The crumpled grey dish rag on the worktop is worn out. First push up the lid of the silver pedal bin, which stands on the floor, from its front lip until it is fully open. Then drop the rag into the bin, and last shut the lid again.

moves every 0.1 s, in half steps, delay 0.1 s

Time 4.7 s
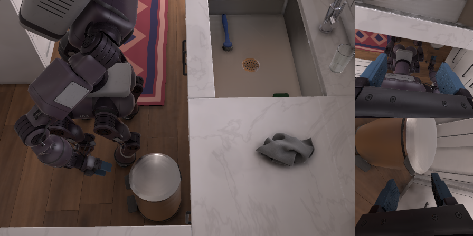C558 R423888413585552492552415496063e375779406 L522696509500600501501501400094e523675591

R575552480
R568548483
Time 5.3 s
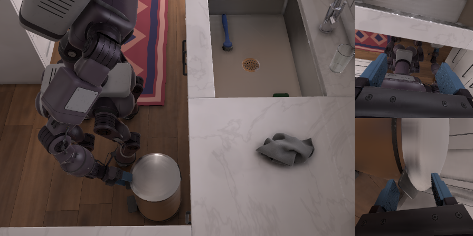C558 R443901408585552492552415496063e388792406 L522696509500600501501501400094e523675591

R512446503493498496500
R511422505490496493500
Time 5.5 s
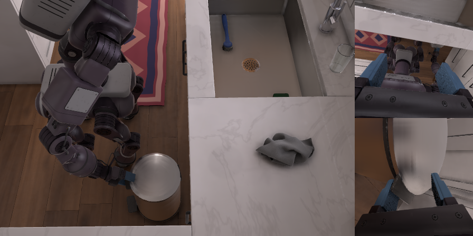C558 R446898408586551492551414497064e385788405 L522696509500600501501501400094e523675591

R517406507488496490500
R524400509489494488500
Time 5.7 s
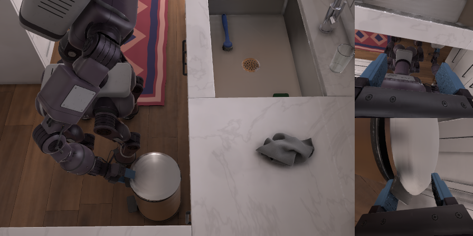C558 R447891408587549491549413501064e382785404 L522695509500600501501501400094e523675591

R534400512489492486500
R542404513489492486500e468454497
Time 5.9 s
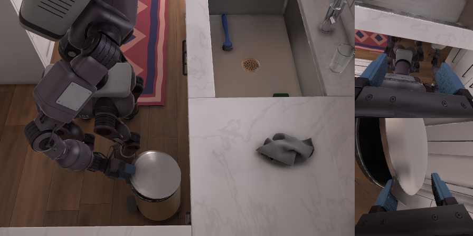C558 R449880409589545491546411506063e377779403 L522695509500600501501501400094e523675591

R550410515489490486500
R557414519489488486500
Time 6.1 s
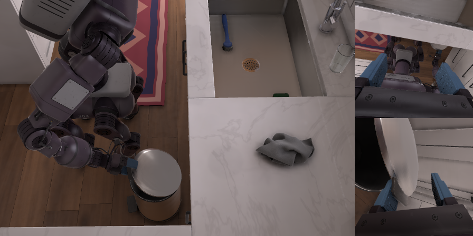C558 R454870411591541492541410511063e374773402 L522696509500600501501501400094e523675591

R565418519491488487500
R571422519491486487500
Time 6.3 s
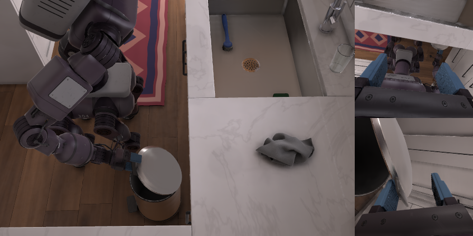C558 R460860413593536494537408516063e372770402 L522695509500600501501501400094e523675591

R577430521494486486500
R581438522496486486500
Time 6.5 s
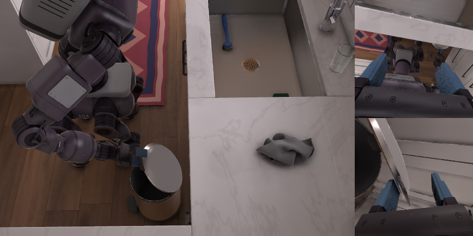C558 R470850415595531499530407522063e373768400 L522695509500600501501501400094e523675591

R587448522498484487500
R591456523500484487500
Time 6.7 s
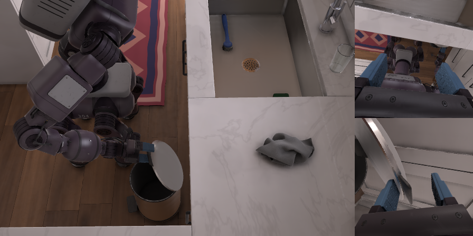C558 R479843418597526504524406525063e376770397 L522696509500600501501501400094e523675591

R590468520501486490500
R586476519501486490500
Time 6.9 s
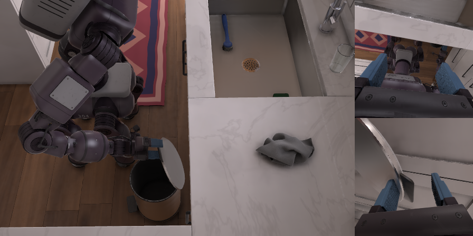C558 R486840420597522508520405526063e379772396 L522695509500600501501501400094e523675591

R576486516502488492500
R566494516502490494500
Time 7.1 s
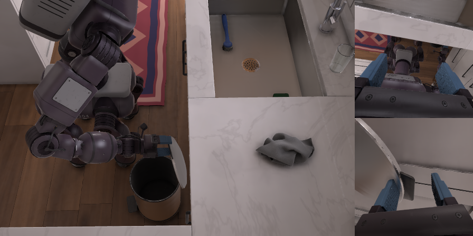C558 R496837422597519514515405526063e385776394 L522696509500600501501501400094e523675591

R555496512502492494500
R545498509504494495500
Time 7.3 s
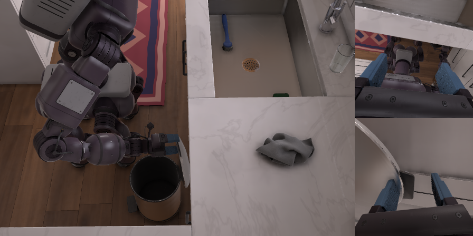C558 R503836424597517517512404526063e390780392 L522696509500600501501501400094e523675591

R525500505
R514500502501498498500
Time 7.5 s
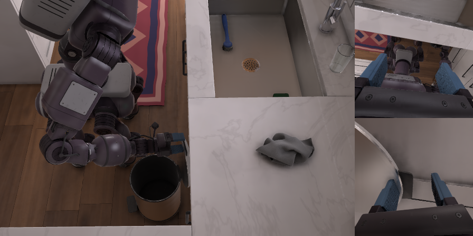C558 R508836425597515520509404525062e395782391 L522696509500600501501501400094e523675591

hold
hold
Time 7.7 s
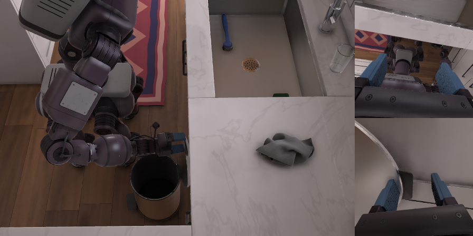C558 R508836425597515520509404525063e395782391 L522695509500600501501501400094e523675591

R477496493501500498531
R442492485501498496500
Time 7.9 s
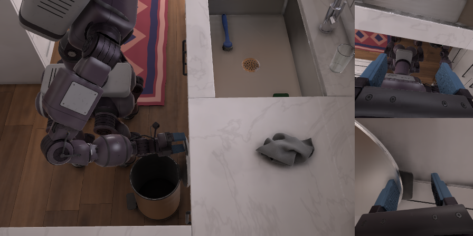C558 R508836425597515520509404525063e395782391 L522695509500600501501501400094e523675591

R420490482
R415486479501502498500
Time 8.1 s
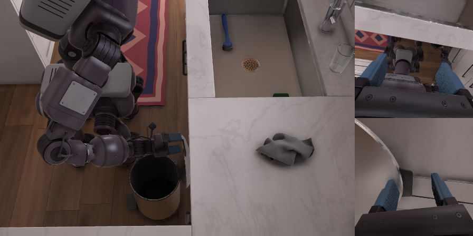C558 R500835423597513521508403525077e391773387 L522696509500600501501501400094e523675591

R424478467502512501500
R439466453504522501500
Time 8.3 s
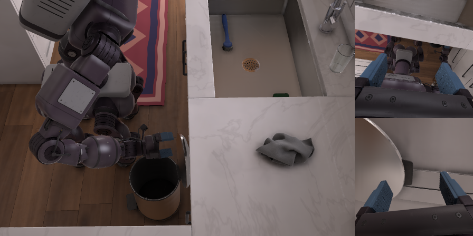C558 R493834421597513520508403525094e388770387 L522695509500600501501501400094e523675591

R454452436506530502500
R469438422506534500500
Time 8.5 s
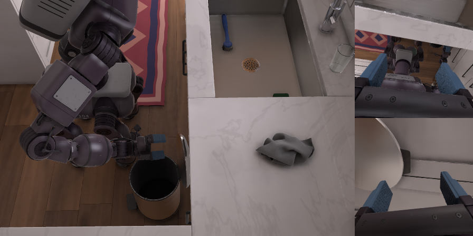C558 R486830416598514513511403523094e382764388 L522696509500600501501501400094e523675591

R479430417509536498500e445454532
R483426416511536497500e447460537
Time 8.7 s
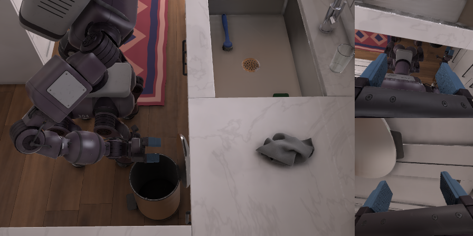C558 R482822405599514498514403517094e372756393 L522695509500600501501501400094e523675591

R490422416511536497500e449472545
R493420417512534495500
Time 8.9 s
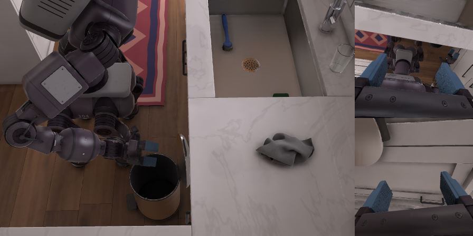C558 R481816398598514488515402513094e369754395 L522696509500600501501501400094e523675591

R497418420514534494500
R500418423517534492500e475490528
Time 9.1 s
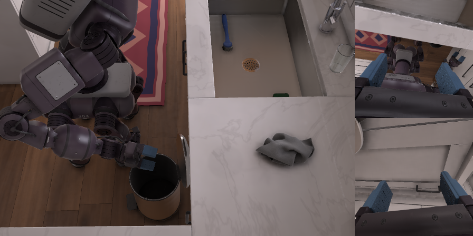C558 R480805387596513473515401504094e362751403 L522696509500600501501501400094e523675591

R505416426517532491500e492474498
R509416428517530491500e507452471
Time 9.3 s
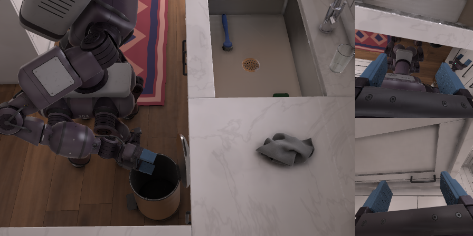C558 R480798381593513465513401498094e361750403 L522695509500600501501501400094e523675591

R514414433520530489500e519438456
R516412438523528486500e524432453
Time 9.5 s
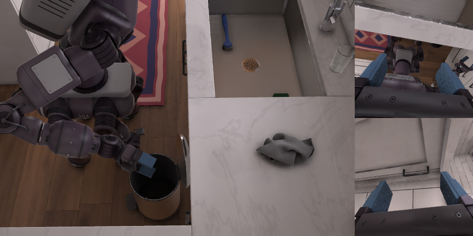C558 R481788373589512456508401490094e362745400 L522696509500600501501501400094e523675591

R521412444524526484500e530434455
R526412449524526484500e534436456
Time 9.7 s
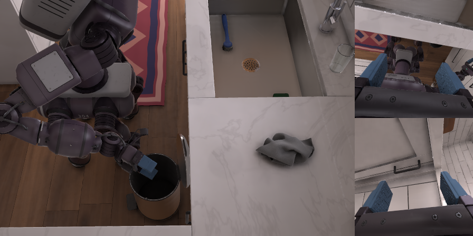C558 R483778366584512448502402481094e365737395 L522696509500600501501501400094e523675591

R530414457524524484500
R534416462526520483500
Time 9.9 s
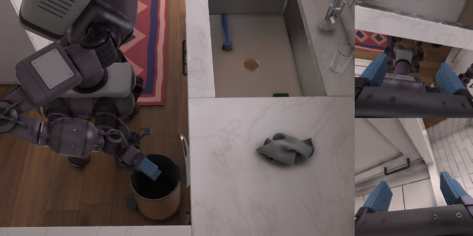C558 R486768360580512441494404472094e369730391 L522695509500600501501501400094e523675591

R540416470529518481500
R546418478529518481500
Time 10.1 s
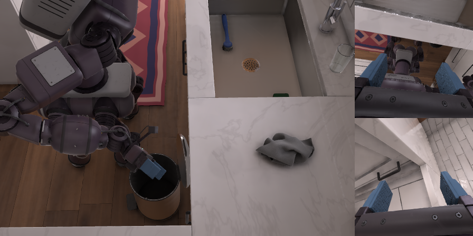C558 R489759356576513436486408464094e373723387 L522696509500600501501501400094e523675591

R552422488529516481500
R556424494529512481500
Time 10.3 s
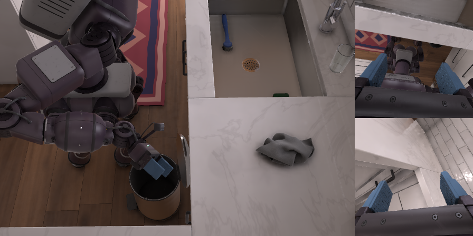C558 R494750353573515433477414455094e378717383 L522696509500600501501501400094e523675591

R562428502530510482500
R568430510532508482500e563484464
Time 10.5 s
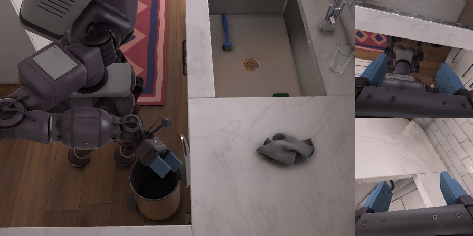C558 R502739352570518431467423445094e387711377 L522696509500600501501501400094e523675591

R578434519532504484500e570512460
R582438525533502487500e579514459
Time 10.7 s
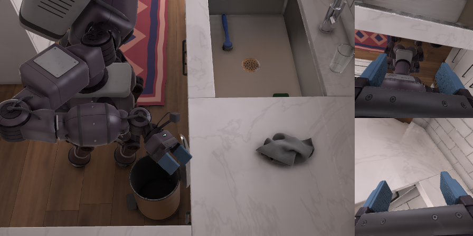C558 R508733354570521432462431439094e391711375 L522695509500600501501501400094e523675591

R589446531534500489500
R591452538534498491500
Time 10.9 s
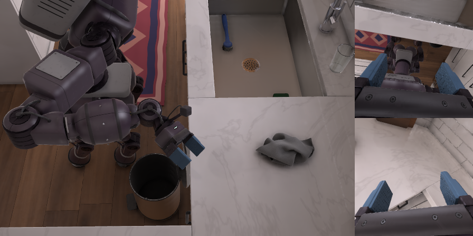C558 R517726356571526434458441431094e399712371 L522696509500600501501501400094e523675591

R592460542532494497500
R596466543533492501500
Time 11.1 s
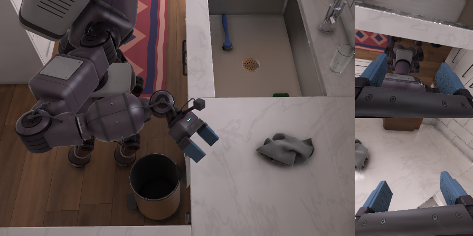C558 R527721360572532439457452424094e410711367 L522695509500600501501501400094e523674591

R598474544534490506500
R596480543533488510500
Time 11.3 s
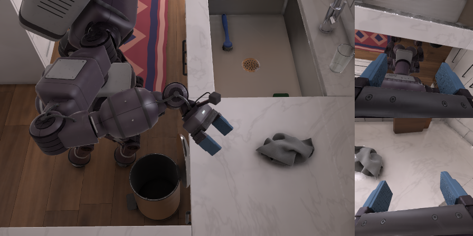C558 R537717365574540446459462417094e421709365 L522696509500600501501501400094e523675591

R592488542531486514500
R587496538528484517500
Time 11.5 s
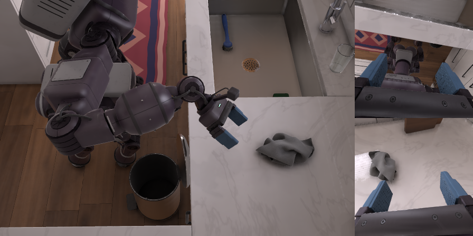C558 R550714371574551457466474410094e438706365 L522695509500600501501501400094e523674591

R580502532527484521500
R573508528527484523500
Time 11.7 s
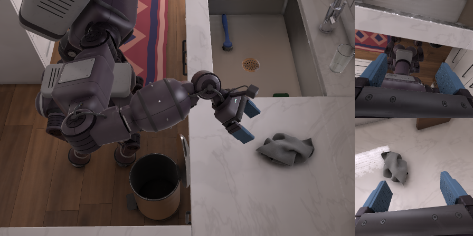C558 R558714374573558465471480406094e443705365 L522696509500600501501501400094e523675591

R567518522524484524500
R558526515522486525500
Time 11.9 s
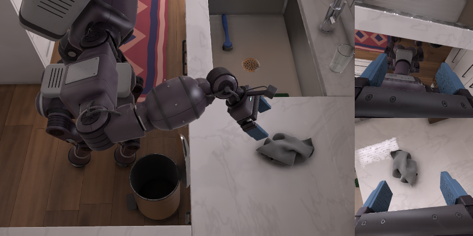C558 R568715377568570478480489403094e457703368 L522695509500600501501501400094e523674591

R545534509517488522500
R532536505514492517500
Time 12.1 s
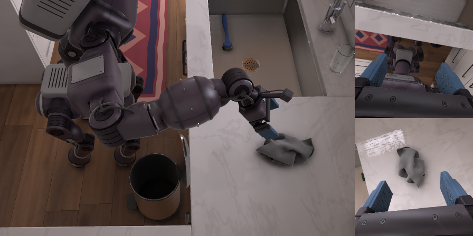C558 R574718379562577488486495401094e463703370 L522696509500600501501501400094e523675591

R516524503508496509500
hold
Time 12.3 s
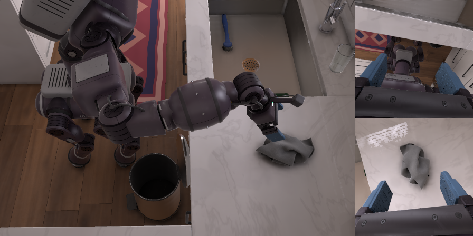C558 R576722379559581492489498401094e466702371 L522696509500600501501501400094e523675591

hold
hold
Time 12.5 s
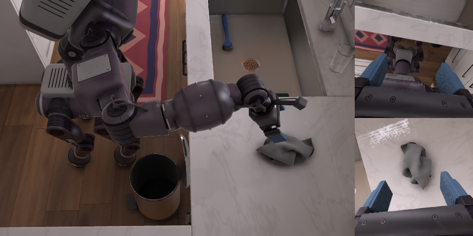C558 R577723379558581493489499401094e466702371 L522696509500600501501501400094e523675591

R513528498500500508500
R526558495500500515500
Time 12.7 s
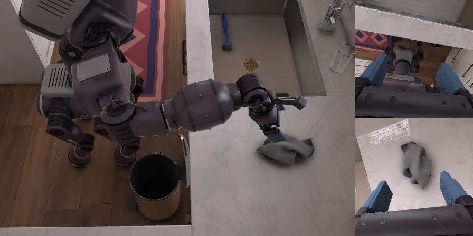C558 R577723380558581493489499401094e466702371 L522695509500600501501501400094e523674591

R535576494501500517500
R533578493501500517500
